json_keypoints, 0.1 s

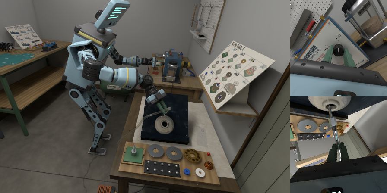R 609 -569 224, 61 -47 -64, 75 61 27, 12. L 663 399 194, 100 -6 0, -3 -51 -86, 32. Base. Camera 471 -1318 756, 1 86 -51, 100 3 8
{"right": {"points": [535.4, -513.3, 300.6, 596.6, -579.2, 219.5, 620.8, -559.6, 228.3]}, "left": {"points": [543.6, 406.9, 193.3, 662.6, 386.1, 171.6, 664.1, 412.3, 216.1]}, "base": [0.0, 0.0, 0.000]}

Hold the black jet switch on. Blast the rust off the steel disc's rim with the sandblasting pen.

{"right": {"points": [523.2, -528.1, 288.7, 586.4, -592.3, 208.3, 606.3, -576.1, 215.5]}, "left": {"points": [543.9, 406.3, 193.0, 663.1, 387.9, 175.5, 664.2, 409.2, 211.8]}, "base": [-0.1, -0.2, 0.000]}
